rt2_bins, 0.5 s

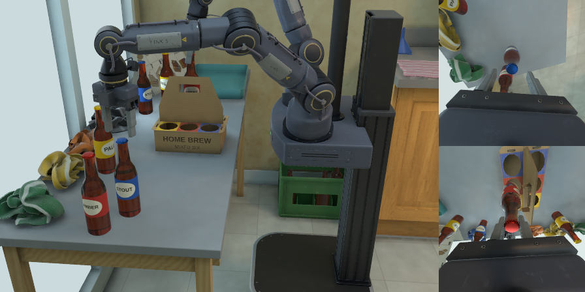R 471 -48 301, 21 0 -98, 2 100 0, 29. L 561 477 254, 0 0 -100, -93 37 0, 65. Base. Camera 177 1523 719, 11 -90 -43, -99 -12 -1

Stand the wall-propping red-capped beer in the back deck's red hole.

0 126 136 127 128 128 128 255 128 128 128 128 128 128 104 128 128 128
